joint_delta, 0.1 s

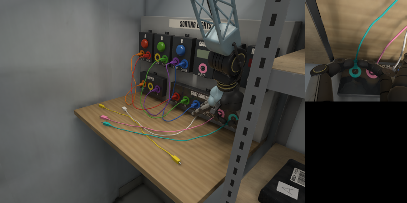R joints 26 66 15 82 -15 15 -104, 890 -198 74, 36 4 -93, -11 99 0, 6, tips 0 -17 156, 30 128 154, 0 12 160, -30 126 156. Torso joints 737. Camera 255 -535 447, 57 71 -40, 79 -62 3

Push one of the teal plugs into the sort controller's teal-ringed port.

R501499501502500496500494t500518489i500500500m500470478r500500500
